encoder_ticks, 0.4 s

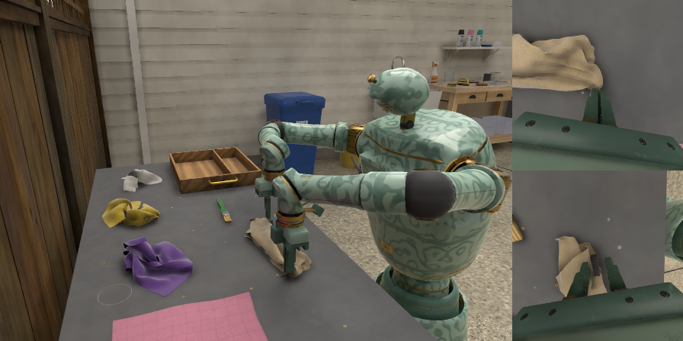R joints 109 40 -89 114 128 -111 23, 492 -150 47, 0 1 -100, -100 5 0, 28. L joints 124 27 -110 95 130 -91 91, 559 117 41, 0 0 -100, 1 100 0, 2. Torso joints 164. Base. Camera 886 816 563, -31 -89 -33, -94 33 0
3287,2506,1041,3347,3508,783,2310,28,3455,2352,794,3130,3533,1009,3080,2,164,0,0,2048

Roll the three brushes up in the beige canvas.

3284,2496,1026,3371,3487,802,2370,28,3455,2352,794,3130,3533,1009,3080,3,164,0,0,2048
